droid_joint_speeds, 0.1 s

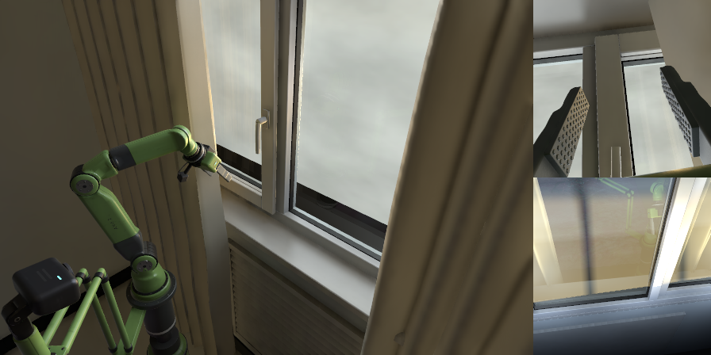R joints -18 -21 99 -5 84 -62, 248 157 1294, 39 45 -80, -80 59 -6, 68. Camera 383 -830 1892, 2 85 -52, 100 -2 0

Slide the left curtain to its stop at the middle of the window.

[0.67, -0.44, 0.58, 0.41, 0.34, -1.04, 0.31]
